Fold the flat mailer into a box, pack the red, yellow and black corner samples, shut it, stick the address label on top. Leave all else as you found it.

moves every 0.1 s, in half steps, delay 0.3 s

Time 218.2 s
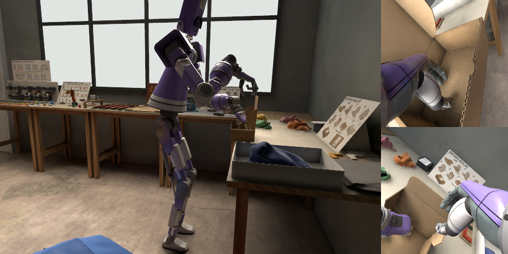C512 R587524615510600500599490492036t515522624i524572625m506573626r490540567e522524569 L584591633507600502447502585034t515475623i523422625m506429624r490460563e522545710

R534546496500502498500e492508496 Lt500505501i500503500m500497501r500499498
R516558497498500494500 Lr500498500
R504558498497500490500 Lt500506501i500502500m500498500r500499502
R500540500497500490500 Lt500506501
Lt500507501r500501502
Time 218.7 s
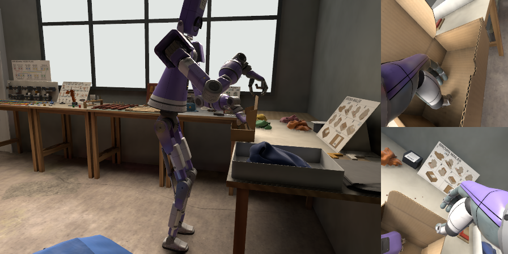C512 R598530614509600498598491483036t515521624i524572625m506573625r490540567e526523572 L584591632507600502447502585034t515474623i523423625m506426625r490459559e522546710

Lr500501502
Lr500500502
Li500501501r500500502
R502502500500500496500t500504500i500496500m500496500
R502504500500500492500
R502504500499500488500t500504500i500496500m500496500 Lm500499500r500500501
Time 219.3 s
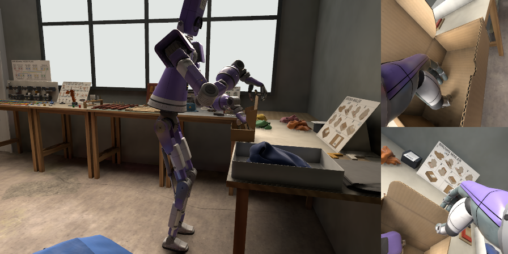C512 R598534614513599497598486483036t515521624i524572625m506573625r490540567e522526571 L584591632507600502447502585035t515475623i523424625m506425625r490459563e522546710

R500504500497500486500t500503500i500496500m500496500
R500504500497500486500t500503500i500496500m500496500
R500502500497500486500t500503500i500496500m500496500
R500504500497500488500t500503500i500496500m500496500
R500504500497500488500t500503500i500496500m500496500
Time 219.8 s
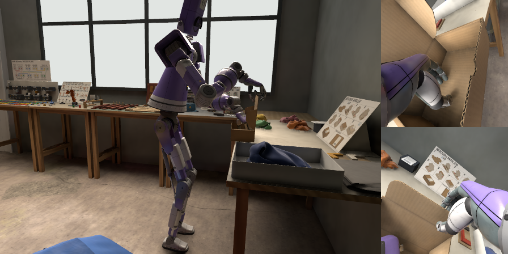C512 R598535614523597496596476483024t515527624i524566625m506566625r490540567e518528570 L584591632507600501447503585036t515475623i523424625m506424625r490459564e522546710

R502504500499500486500t500503500i500496500m500496500
R500504500499500486500t500503500i500495500m500496500
R500504500497500480500t500503500i500495500m500496500
R498504500494500470500t500504500i500495500m500496500
R496506502494500462500i500495500m500496500e451516489
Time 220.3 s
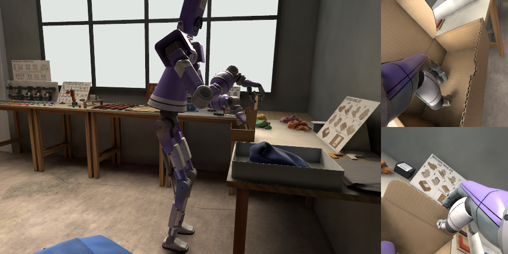C512 R598535614535594494592465484013t515531624i524560625m506560625r490540567e514530568 L584591632507600501447503585036t515475623i523424625m506424625r490459564e522546710

R494506502494500460500t499504500i500495500m500496500
R494506500492500460500t500499500i500499500m500495500
R494510500492500458500t500502500i499497499m501500500
R492512500494500458500t502519493i497488495m499494496r500500498
R486514503494500460500t504534484i495480491m499487491r500500497e452516503
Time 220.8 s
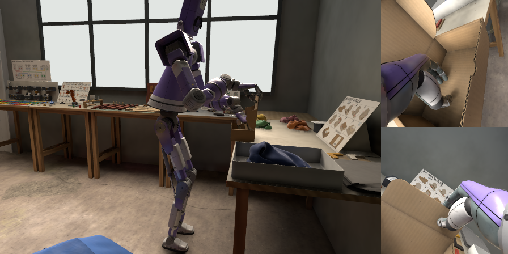C512 R598535614561578489577438486007t515533625i525556626m506553625r490540567e503534567 L584591632507600501447503585036t515475623i523424625m506424625r490459564e522545710

R478516505494500470500t506543476i494475488m498483489r500500497
R472514506495500482500t506540477i495478489r500500497
R470516504498500492500i497483492m502484490r500500497
R472522504500500496500t506538479r500500497
R476532503500500494500t505537479i496482491r500500497
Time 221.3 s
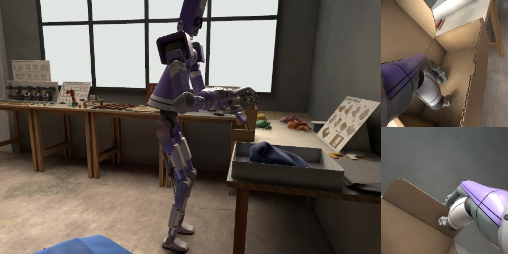C512 R593537615580558486557418490000t515537623i523550624m505551623r490540563e491538567 L584591632507600501447503585036t515475623i523424625m506424625r490459564e522546710

R482544503497502488500
R490544503497500490500t505533481i495479489m499480488r500501497
R500534500500500496500t506533480m499481489
hold
Rr500501499
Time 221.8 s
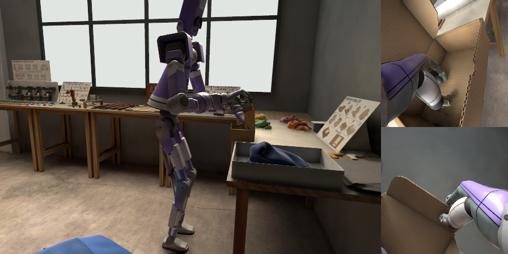C512 R586541616585550485549413491000t515543622i523554626m506554624r490541559e484539568 L584591632507600501447503585036t515475623i523423625m506424625r490459564e522545710

hold
L502502500500500500500
Ri494479489m499482490r500501499
hold
Lt500504501
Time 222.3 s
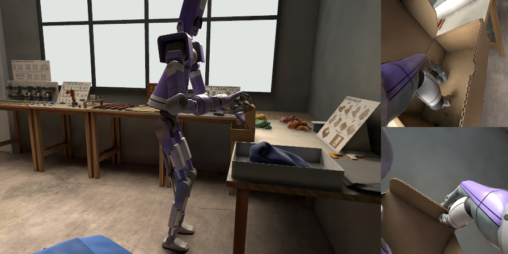C512 R587542616586549485548413491000t516542622i524553625m506553624r490542557e484539568 L584591632507600501447503585037t515476623i523424625m506424625r490459564e522546710

hold
L502500500
hold
hold
hold
R502516500t505534480i495480490m499484491
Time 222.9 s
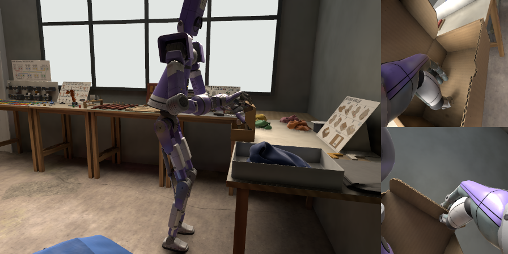C512 R587542616586549485548413491000t516542622i524553625m506553623r490543556e484539568 L584590632507600501447503585041t515480624i523425626m506424625r490459564e522546710

R496520502t502517492i497490496m500492496 Li500499500
R488526503t500499500i501500500m500499500 Lt500502500i500498500m500499500r500500501
R484530503500500506500i501501500m500501500 Lt500503500m500498500
R486532503t500499500i501501500m499501500 Li500498500r500500501
R488530503500500508500t500499499i500500499m500500499
R490532503501502510500t500497500i499500499m500500499
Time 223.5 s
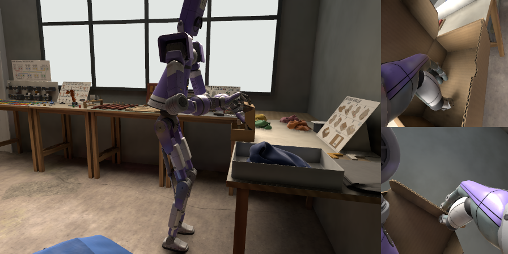C512 R584544617586549485549413491002t515539623i524556626m506556624r490543556e482539568 L584590632507600501447503585045t514483624i523423626m506423625r490459565e522546710

R494534502503502516500t500490501i500508499m500506500r500498504
R498534502505500522500t500483501i500514498m500512499r500499505
R502532500506500530500t500479501i499515497m500514499r500499506
R504528498506500532500t500489501i498512498m500510499r500499506 L500502500
R504522500503500524500t500498500i498506498r500499505 Lt501501500
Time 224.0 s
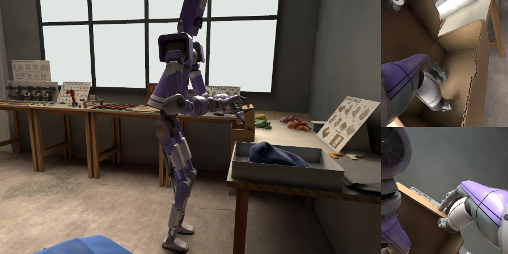C512 R582549617581556486556417490027t515528624i525569626m506571625r490541559e480540569 L584590632507600501447503585047t514484624i523422626m506422625r490459566e522546710

R504516500i498500500m500497500
Ri499497500m500493500
R502506498i500496501m500490500
R498488500500500498500i500495501m500488500
R494466500500500494500i500494501m500488500e502496492
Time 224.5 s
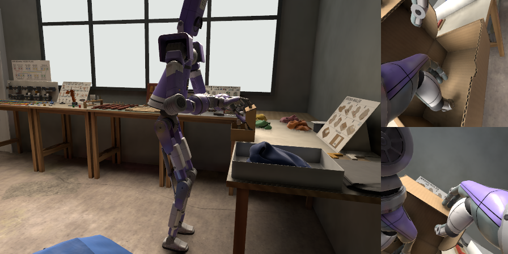C512 R582552617573567487566426488050t515519624i523581624m506586625r490540566e481540569 L584590632507600501447503585048t515484624i523422626m506422625r490459566e522546710

R496452500m500489500e508496492
R498446498500500498500i501497500m500493499e512494491
R494448492500498498500i501499500m500496499 L496498506504498502500
R483456483500496498500i501500501m500501500 L492494508504494502500
R468472474500492496500m500503501 L492492502500482500500
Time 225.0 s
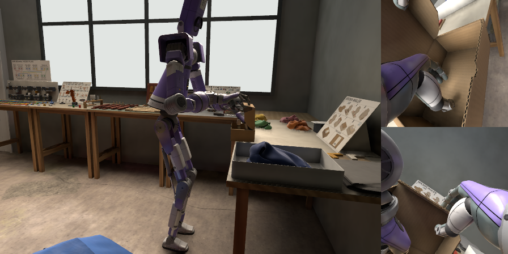C512 R581543617575564487564424489039t515519624i523574625m506572625r490540566e481539567 L584590632507600501447503585048t515485624i523422626m506422625r490459566e522546710

R460488464500492496500 L496494492494472496500e473510488
R466502436500500500500 L497496486492466494500e475508487
R485514409502512508500m500501500 L497498486492464492500e477506487
R508522397503518516500 L499498484494462492500e479506483
R524530400503516524500 L499500484494462494500e481506479
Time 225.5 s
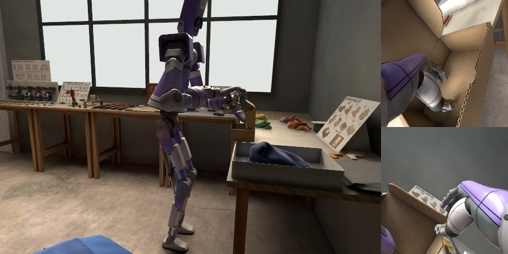C512 R574537609577563490562422492040t515519624i524574626m506574625r490540566e474531556 L583589632508600501433505574048t515485624i523422626m506422625r490459566e518547708

R543530409504510530500 L499502484492464494500e481506477
R551526421506506534500 L499500484492464492500e483504475
R538516428508504538500 L499502484494464494500e486502473
R520504429508502540500 L501500484492464494500e490502471
R504498432508500540500 L503500482492464492500e494500468
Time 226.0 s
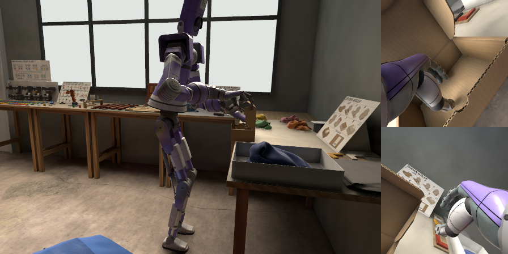C512 R580544585561578485576437482040t515519624i524574626m506574625r490540566e477519544 L583588628514599497413514548048t515485624i523422626m506422625r490459566e513548703

R496500438510500539500 L503500482494466494500e502498468
R495498442510498537500 L515500485496476496500e521494477
R497498446510498537500 L527504490498488498500e527494484
R497500446510498537500 L532504492e525496487
R497498450510498535500 L532502492e523494487
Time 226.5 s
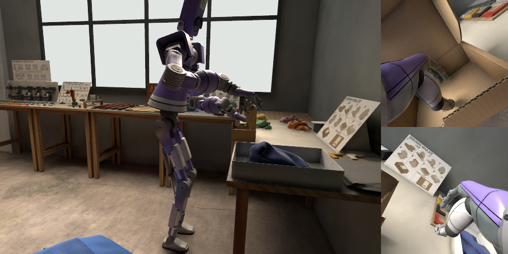C512 R581545568531595492592468478040t515519624i524574626m506574625r490540566e481502534 L585588623520598496404520520048t515485624i523422626m506422625r490459566e513548695

R496498468505498524500 L545500489e533490484
L561500484m501499500e547484477
L569502484500502500500
L573500484
L571498484498504500500e557474477
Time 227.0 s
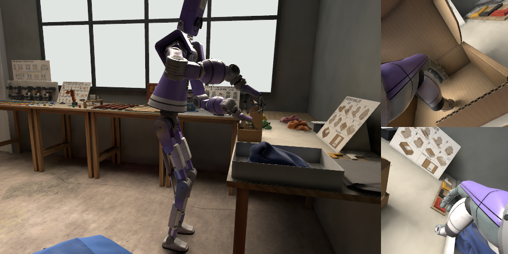C512 R579545559508600498597492478040t515519624i524574626m506574625r490540566e483495532 L596589620520598497404520518048t515485624i523422626m506422625r490459566e521546691

L571500482e567466482
L571500484500504500500e569462482
L573500484e571454480
L569498482e571448476
L567498484500502500500m499500500e564442470
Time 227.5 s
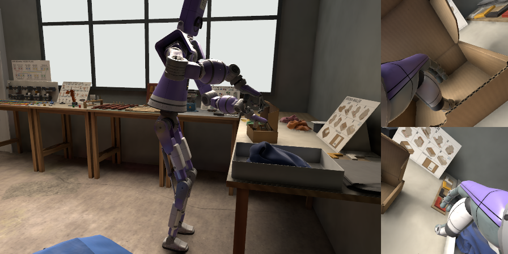C512 R579545559508600498597491478040t515519624i524574626m506574625r490540566e483495532 L614589616520598496404521521048t515485624i523422626m507421625r490459566e537538685

L555500487e546450471
L538500492498502500500e529466478
L516500497e511484489
Le504494498
L500500500
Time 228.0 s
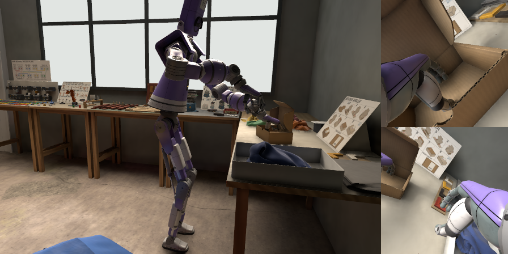C512 R579545559508600498597492478040t515519624i524574626m506574625r490540566e483495532 L629589612520598496405520522048t515485624i523422626m506422625r490459566e551526677

hold
L500500500500498500500t500502500i500498500m500498500
L496498498500484500500e501494488
L490496497500470500500e503486476
L488490497500462500500e506478468
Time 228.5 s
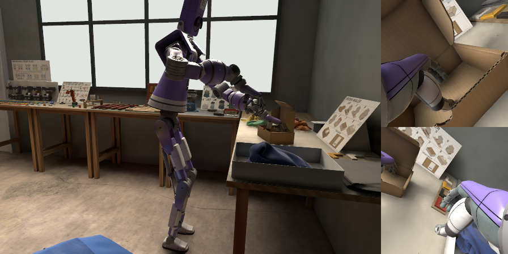C512 R579545559508600498597491478040t515519624i524574626m506574625r490540566e483495532 L630588612520598495405521522049t515485624i523421626m506421625r490459566e552525677

L492480498500464500500e508474471
L498454504502482502500e525478511
L501428510502502504500e537486552
L501412518502518506500e540490576
L491410521500522506500e531492578
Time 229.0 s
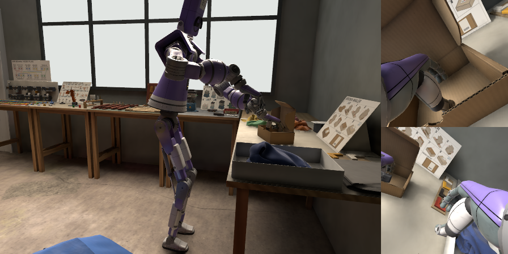C512 R579545559508600498597491478040t515519624i524574626m506574625r490540566e483495532 L628584612521598500402521497052t515487624i523420626m506420625r490459566e554520673

L459418520500520504500e517502579
L425430522500516502500e505512578
L404454534e488524575
L405470550e476532570
L414482569500496504500
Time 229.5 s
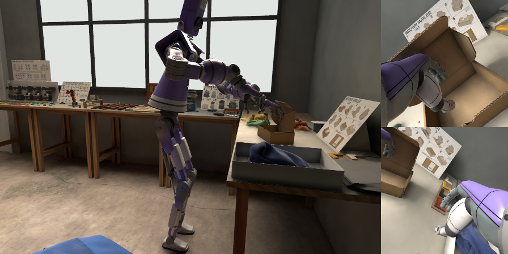C512 R579545559508600498597491478040t515519624i524574626m506574625r490540566e483495532 L621563617518598498402518511052t515487624i523420626m506420625r490459566e560520692

L429490588502494506500
R500500500 L454492601502492506500
L472492608502494506500
L493486613e482482603
L507482616502500506500e484466609
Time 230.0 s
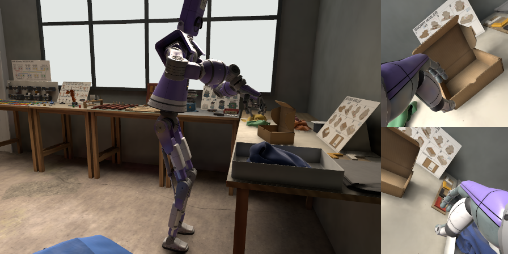C512 R579545559508600498597491478040t515519624i524574626m506574625r490540566e483495532 L601558635516599498402516509052t515487624i523420626m506420625r490459566e554527712

L515480615500502506500e480456609
L517480613500504504500e474452606
L519476613500506504500
L521474611502508504500
L522474609502510502500
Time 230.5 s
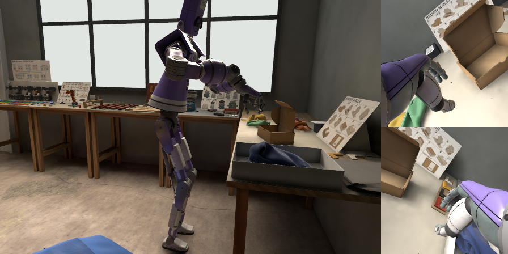C512 R579545559508600498597491478040t515519624i524574626m506574625r490540566e483495532 L602554664512599499401512509052t515487624i523420626m506420625r490459566e549518739

L526474609500512502500
L530472606500514502500
L532472600500512502500
L522480567500508502500
L510492525
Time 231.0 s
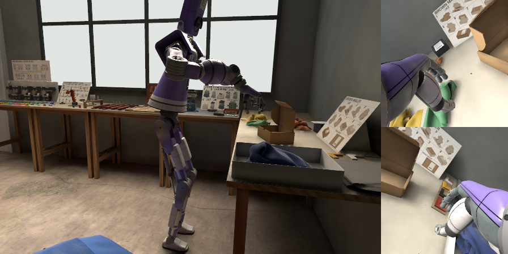C512 R579545559508600498597491478040t515519624i524574626m506574625r490540566e483495532 L608547692509600498402509518052t515487624i523420626m506420625r490459566e539500762

hold
hold
hold
hold
L498502500
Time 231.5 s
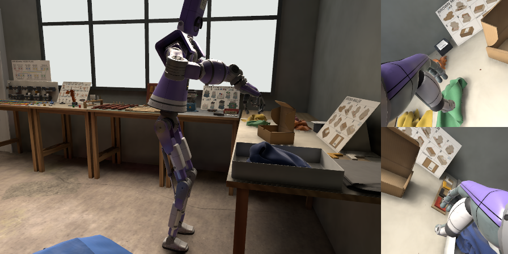C512 R579545559508600498597491478040t515519624i524574626m506574625r490540566e483495532 L611545701508600498403508522052t515487624i523420626m506420625r490459566e536494766

hold
L498500500
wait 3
B501498500
B504493500
B508486500
B512478500
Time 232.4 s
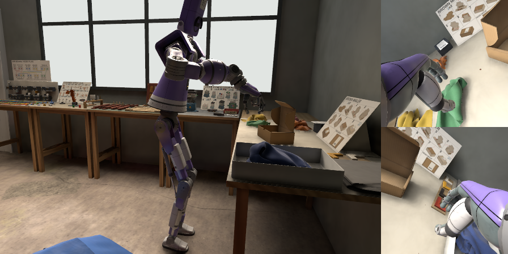C512 R579545559508600498597491478040t515519624i524574626m506574625r490540566e483495532 L611545701508600498403508522052t515487624i523420626m506420625r490459566e536494766

B515472500
B517468499
B518465499
B518466500
B518467500
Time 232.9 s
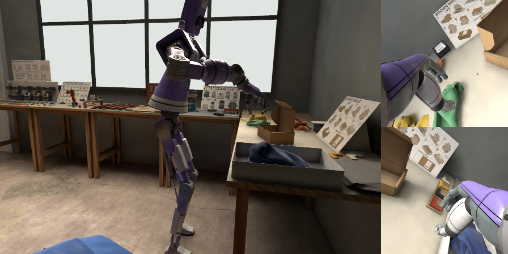C512 R582545548508600498597491478040t515519624i524574626m506574625r490540566e487495519 L614545690508600498403508522052t515487624i523420626m506420625r490459566e539494753

B516471500
B513476499
B510482500
B506490500
hold
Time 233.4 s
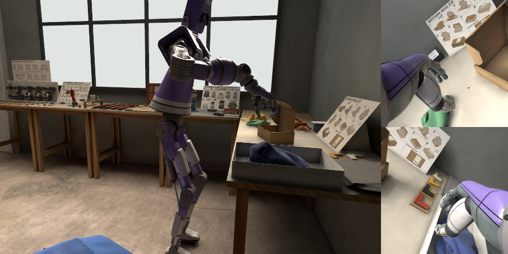C512 R587545529508600498597492478040t515519624i524574626m506574625r490540566e491495502 L619545671508600498403508522052t515487624i523420626m506420625r490459566e544494736

R500498504500500500500
hold
hold
hold
hold
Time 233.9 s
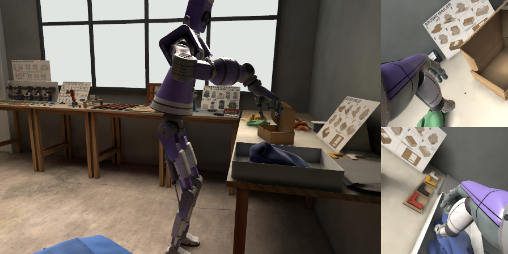C512 R588545526508600498597492478040t515519624i524574626m506574625r490540566e492495499 L620545668508600498403508522052t515487624i523420626m506420625r490459566e545494733

hold
hold
R500498500 L500498500
hold
R500496500e502502496 L500496500e502502504
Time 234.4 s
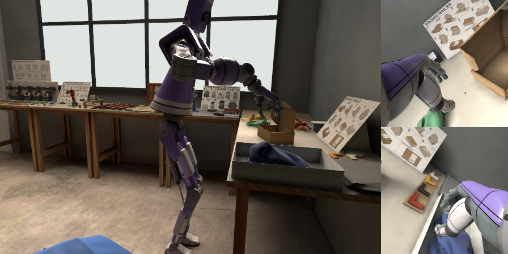C512 R588545526508600498597492478040t515519624i524574626m506574625r490540566e492495499 L620545668508600498403508522052t515487624i523420626m506420625r490459566e545494733

R500498500e502506492 Le504506506
Re503508490 Le506508508
Re503508490 L502494500e508508508
R500496500e503510490 Le508512508
Re505514490 Le508516508
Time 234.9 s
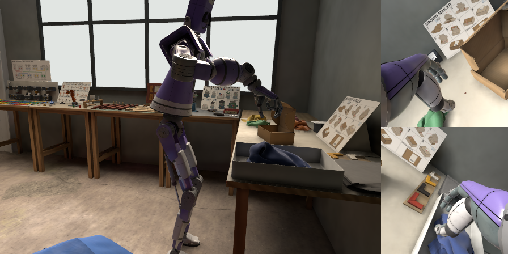C512 R588545526508600498597492478040t515519624i524574626m506574625r490540566e493496498 L620545668508600498403508522052t515487624i523420626m506420625r490459566e546495734

Re505516490 Le508516508
Re505520490 Le508520508
Re505520490 Le508522506
Re506522492 Le508522506
Re506526494 Le508526504
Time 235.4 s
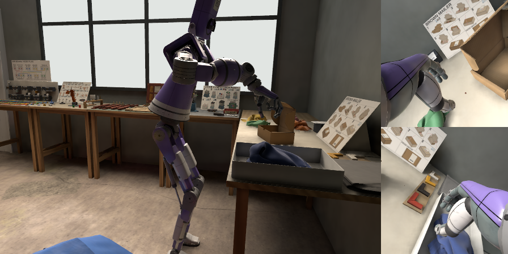C512 R588545526508600498597492478040t515519624i524574626m506574625r490540566e494500495 L620544668508600498403508522052t515487624i523420626m506420625r490459566e548499736

Re506526494 L500500500e506528504
R500500500e506528496 Le506528502
Re506528496 L500500500e506528502
Re508528496 Le508530500
Re510532495 Le508534500
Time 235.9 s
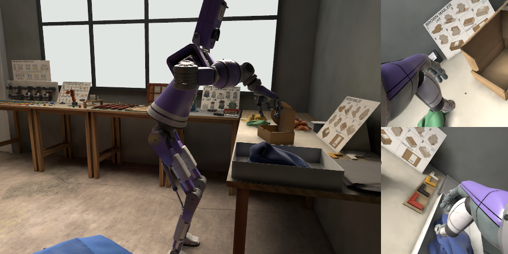C512 R588544526508600498597492478040t515519624i524574626m506574625r490540566e496506494 L620544668508600498403509522052t515487624i523420626m506420625r490459566e550506737

Re510538497 L500500500e510538499
R500500500e512540497 L500500500e510538497
Re514540497 L500502500e512540497
R500502500e512534499 Le512536497
Re510528499 Le510528497
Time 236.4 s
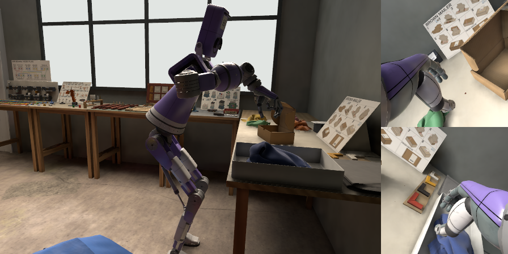C512 R588544526508600498597492478040t515519624i524574626m506574625r490540566e498515493 L620544668508600498403509522052t515487624i523420626m506420625r490459566e552514737

Re508520500 Le508520498
L500504500
R502502500
Re504508500 Le502506500
R500504500
